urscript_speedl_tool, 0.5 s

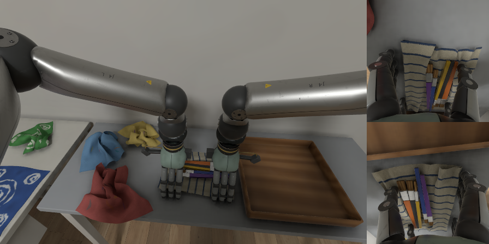R 126 534 334, 0 100 -1, -11 -1 -99, 126, tips 0 -75 146, 23 74 147, 0 74 147, -23 74 147. L -30 535 346, -1 100 0, 12 0 99, 126, tips 0 75 145, 23 -75 147, 0 -74 146, -23 -74 147. Base. Camera 551, 0 65 76, 100 0 0

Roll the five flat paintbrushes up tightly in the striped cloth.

speedl(in_tool([0.000, 0.000, 0.000, 0.00, 0.00, 0.00]), a=5) # right
rq_move(0) # right
set_thumb([0.000, -0.003, -0.003]) # right
set_index([0.000, 0.000, 0.000]) # right
set_middle([0.000, 0.000, 0.000]) # right
set_ring([0.000, 0.000, 0.000]) # right
speedl(in_tool([0.000, 0.000, 0.000, 0.00, 0.00, 0.00]), a=5) # left
rq_move(0) # left
set_thumb([0.000, 0.002, -0.002]) # left
set_index([0.000, 0.000, 0.000]) # left
set_middle([0.000, 0.000, 0.000]) # left
set_ring([0.000, 0.000, 0.000]) # left
set_base([0.000, 0.000, 0.000])
